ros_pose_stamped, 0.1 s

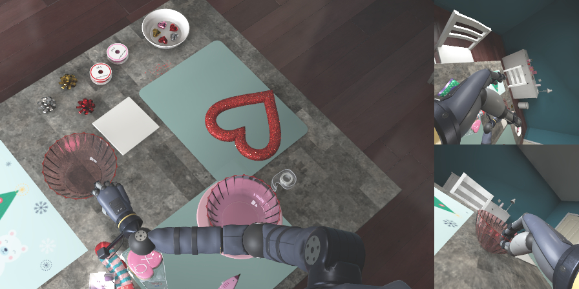R 641 -474 82, 45 -52 -73, 47 -56 69, 0, tips 15 38 124, 23 52 126, 7 53 125, -10 40 64, -21 39 58. L 595 68 588, 17 -99 -2, -89 -16 42, 96, tips 15 12 123, 21 -106 124, 4 -106 125, -13 -107 122, -28 -104 102. Camera 390 185 1740, -4 -46 -89, -99 -7 8
right_pose: {position: {x: 0.6409, y: -0.4740, z: 0.0825}, orientation: {x: 0.873, y: 0.318, z: 0.129, w: 0.346}}
right_gripper: {position: 0.0000}
right_thumb: {thumb_x: 0.0152, thumb_y: 0.0381, thumb_z: 0.1240}
right_index: {index_x: 0.0233, index_y: 0.0522, index_z: 0.1258}
right_middle: {middle_x: 0.0065, middle_y: 0.0529, middle_z: 0.1252}
right_ring: {ring_x: -0.0097, ring_y: 0.0403, ring_z: 0.0641}
right_little: {little_x: -0.0209, little_y: 0.0393, little_z: 0.0578}
left_pose: {position: {x: 0.5950, y: 0.0684, z: 0.5883}, orientation: {x: 0.633, y: -0.330, z: 0.425, w: 0.557}}
left_gripper: {position: 0.0960}
left_thumb: {thumb_x: 0.0150, thumb_y: 0.0120, thumb_z: 0.1231}
left_index: {index_x: 0.0211, index_y: -0.1056, index_z: 0.1242}
left_middle: {middle_x: 0.0040, middle_y: -0.1062, middle_z: 0.1253}
left_ring: {ring_x: -0.0126, ring_y: -0.1069, ring_z: 0.1215}
left_little: {little_x: -0.0281, little_y: -0.1044, little_z: 0.1022}

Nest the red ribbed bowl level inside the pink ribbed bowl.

right_pose: {position: {x: 0.6400, y: -0.4742, z: 0.1022}, orientation: {x: 0.873, y: 0.318, z: 0.129, w: 0.347}}
right_thumb: {thumb_x: 0.0192, thumb_y: 0.0672, thumb_z: 0.1090}
right_index: {index_x: 0.0190, index_y: 0.0347, index_z: 0.1174}
right_middle: {middle_x: 0.0045, middle_y: 0.0383, middle_z: 0.1163}
right_ring: {ring_x: -0.0097, ring_y: 0.0403, ring_z: 0.0612}
right_little: {little_x: -0.0206, little_y: 0.0393, little_z: 0.0566}
left_pose: {position: {x: 0.5949, y: 0.0685, z: 0.5884}, orientation: {x: 0.633, y: -0.331, z: 0.425, w: 0.557}}
